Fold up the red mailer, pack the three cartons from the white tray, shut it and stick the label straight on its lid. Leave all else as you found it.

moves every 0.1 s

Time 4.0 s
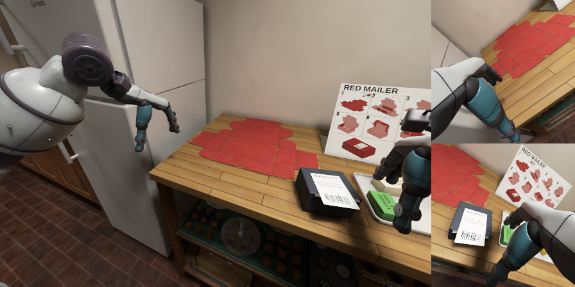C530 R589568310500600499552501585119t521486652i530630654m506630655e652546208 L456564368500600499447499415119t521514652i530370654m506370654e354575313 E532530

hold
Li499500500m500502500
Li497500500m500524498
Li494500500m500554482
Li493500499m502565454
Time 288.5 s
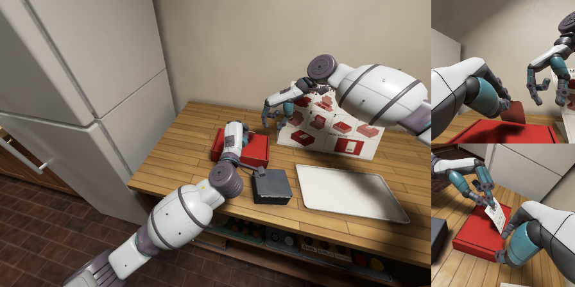C544 R561613389498599484405503533017t521532653i523584655m509555593e642567296 L529610378543547577529574439000t525452652i532439655m509444579e420649266 E498544

hold
L499500500500499500500
Lt505483494i497516493
L500500500
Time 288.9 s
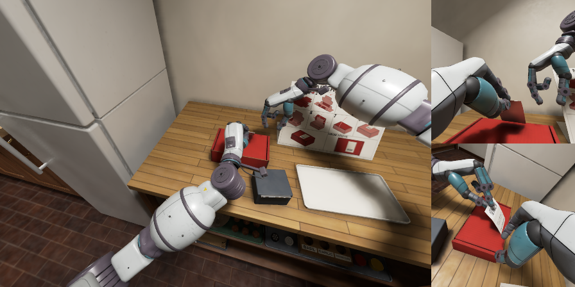C544 R561613389498599484405503533017t521532653i523584655m509555593e642567296 L529610378542547578530574439000t525452652i530438655m509444579e422650265 E498544

L502502500500499500500
L505506499499498499500
L505511497499498498500e507505494
L502514494
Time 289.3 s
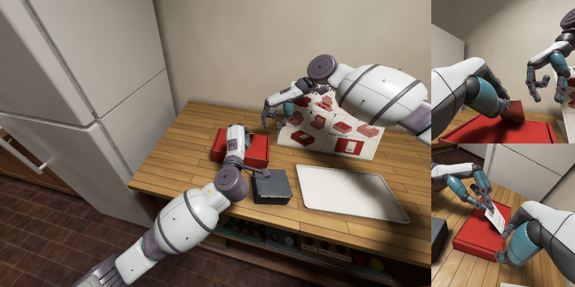C544 R561613389498599484405503533017t521532653i523584655m509555593e642567296 L530613377541547578532573439000t524452652i529438655m509444579e424651264 E498544

L498516492
L497517491
R489502499499499501500 L498517491
R472508498498497502500 L499519492e495503488
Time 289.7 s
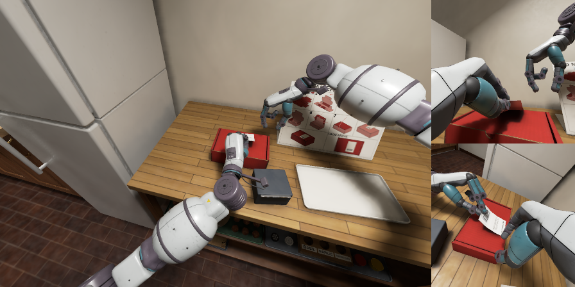C544 R558613389497599483405502532017t521532653i523584655m509555593e642567297 L530620374541547578532573439000t524452652i529438655m509444579e423653258 E498544

R456513497498495502500 L499519494
R450514497498495502500 L498520497
R452516497498496502500e479510518 L498517497
R459517497499496502500
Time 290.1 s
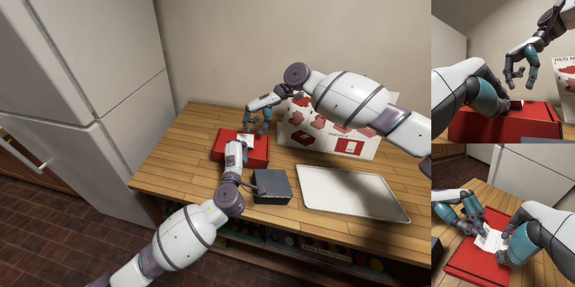C544 R539619387496598480403501526017t521532653i523584655m509555593e634571304 L529627372541547578533573440000t525452652i529438655m509444579e422654254 E498544

R471520498
R485524498500499501500
R496520500
R501510500
